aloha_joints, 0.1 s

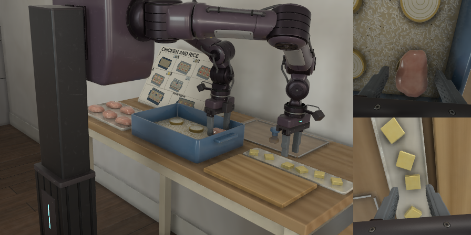R joints 93 62 -118 89 -64 1 31, 471 -394 62, 0 0 -100, -100 8 0, 44. L joints 88 -13 -115 67 -66 8 82, 444 -115 60, 0 0 -100, 100 0 0, 76. Torso joints 855. Base. Camera -621 -1003 560, 66 68 -31, 73 -69 2
[1.534, -0.227, -2.011, 1.166, -1.156, 0.131, 1.433, 0.69, 1.616, 1.091, -2.065, 1.552, -1.114, 0.026, 0.543, 0.40, 0.855, 0.000, 0.000, 0.000]

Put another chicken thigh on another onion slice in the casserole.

[1.581, -0.199, -1.969, 1.224, -1.194, 0.141, 1.447, 0.69, 1.616, 1.091, -2.065, 1.553, -1.114, 0.026, 0.544, 0.40, 0.855, 0.000, 0.000, 0.000]
